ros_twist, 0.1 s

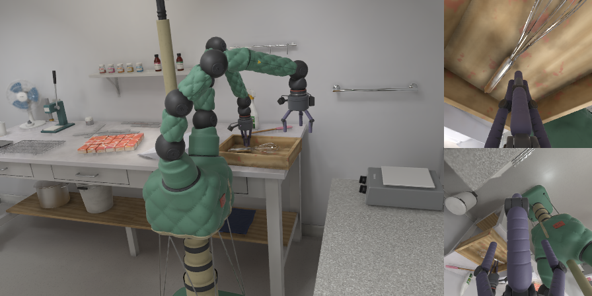R 489 80 1196, 0 0 -100, 0 -100 0, 102. L 130 511 969, 0 0 -100, 95 -32 0, 12. Camera 725 -1412 1677, -34 88 -34, 94 33 -8

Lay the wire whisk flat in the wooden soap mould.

right_twist: {linear: {x: 0.000, y: 0.000, z: 0.000}, angular: {x: 0.00, y: 0.00, z: 0.00}}
right_gripper: {position: 0.102}
left_twist: {linear: {x: -0.034, y: 0.012, z: 0.010}, angular: {x: 0.00, y: 0.00, z: 0.73}}
left_gripper: {position: 0.045}
